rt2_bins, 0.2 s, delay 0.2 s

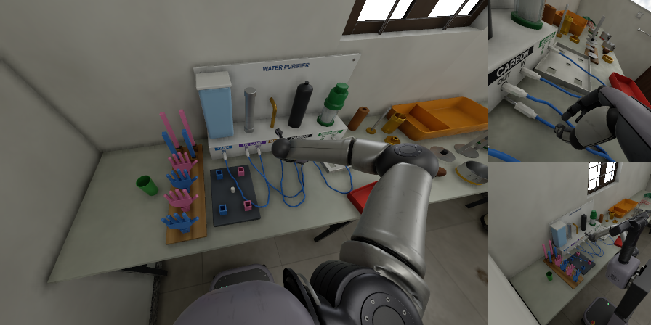R 514 -320 64, 39 -8 -92, -21 -98 0, 1, tips 13 30 103, 14 50 104, 5 36 61, -8 33 55. Base. Head -11 53. Camera 124 -16 624, 59 -11 -80, -19 -98 0

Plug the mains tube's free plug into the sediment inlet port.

0 129 127 120 128 127 105 233 128 126 129 127 131 129 128 128 128 128 128 129 128 128 128 128 128
